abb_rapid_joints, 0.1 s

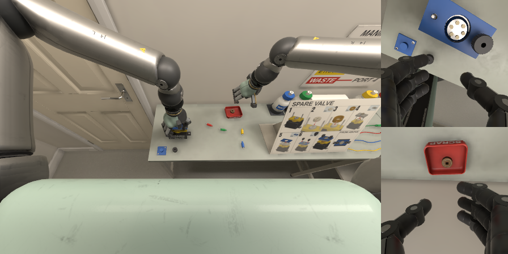R joints 107 49 -118 107 -62 -12 50, 597 -276 168, 36 -3 -93, -9 99 -6, 35, tips 0 -27 145, 23 25 146, 0 26 147, -23 25 146. L joints 113 17 -119 122 -60 8 -55, 403 58 160, 0 0 -100, 39 -92 0, 43, tips 0 31 145, 23 -29 147, 0 -29 147, -23 -29 146. Torso joints 869. Base. Head 0 60. Camera 122 -2 679, 50 0 -87, 0 -100 0
T_ROB_R: MoveAbsJ [107.2,48.6,-117.9,107.3,-62.3,-12.3,50.5], vmax, fine, tool0;
T_ROB_R: g_MoveTo 35.4;
T_ROB_R: Set_thumb [0.0,-27.1,145.1];
T_ROB_R: Set_index [23.0,25.2,146.1];
T_ROB_R: Set_middle [0.0,26.0,147.0];
T_ROB_R: Set_ring [-23.0,24.6,146.2];
T_ROB_L: MoveAbsJ [113.1,17.0,-118.6,122.3,-60.4,7.8,-55.0], vmax, fine, tool0;
T_ROB_L: g_MoveTo 42.8;
T_ROB_L: Set_thumb [0.0,31.2,144.7];
T_ROB_L: Set_index [23.0,-29.3,146.5];
T_ROB_L: Set_middle [0.0,-29.3,146.7];
T_ROB_L: Set_ring [-23.0,-29.0,146.5];
Set_torso [869.3];
Set_base [0.0,0.0,0.0];
Set_head [0.0,60.1];

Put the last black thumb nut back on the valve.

T_ROB_R: Set_thumb [0.0,-27.2,145.1];
T_ROB_R: Set_index [23.0,25.3,146.0];
T_ROB_R: Set_middle [0.0,26.3,147.4];
T_ROB_R: Set_ring [-23.0,24.9,146.3];
T_ROB_L: MoveAbsJ [111.3,18.7,-116.2,125.3,-63.5,6.1,-29.5], vmax, fine, tool0;
T_ROB_L: g_MoveTo 43.3;
T_ROB_L: Set_thumb [0.0,31.4,144.6];
T_ROB_L: Set_index [23.0,-29.6,146.5];
T_ROB_L: Set_middle [0.0,-29.7,147.0];
T_ROB_L: Set_ring [-23.0,-28.5,146.2];
Set_base [-0.1,0.0,0.0];
Set_head [-0.1,59.9];
